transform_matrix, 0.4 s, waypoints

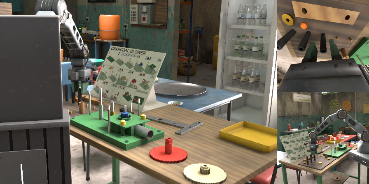R 532 -197 86, 0 0 -100, -64 -77 0, 38. Base. Camera -1087 -109 474, 95 -22 -24, -22 -97 1
matrix: 0.768 -0.640 -0.005 0.532 -0.640 -0.768 0.005 -0.197 -0.007 -0.001 -1.000 0.086; gripper: 0.038
base: 0.000 0.000 0.000

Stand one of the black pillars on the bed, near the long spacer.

matrix: 0.768 -0.640 -0.003 0.532 -0.640 -0.768 0.004 -0.197 -0.005 -0.001 -1.000 0.081; gripper: 0.033
